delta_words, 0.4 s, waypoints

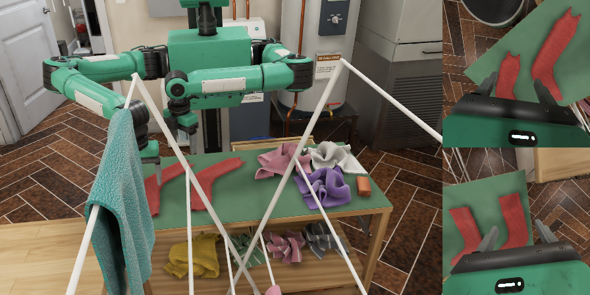R -247 607 812, -1 100 -1, -100 -1 -9, 82. L -145 593 982, 0 100 1, 75 1 -66, 83. Base. Camera 1531, -2 53 85, 100 4 0

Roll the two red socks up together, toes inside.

R right 9 down 37 near 16 tipaway 0 close 4 L left 27 down 47 near 1 cw 7 close 5 B500500500
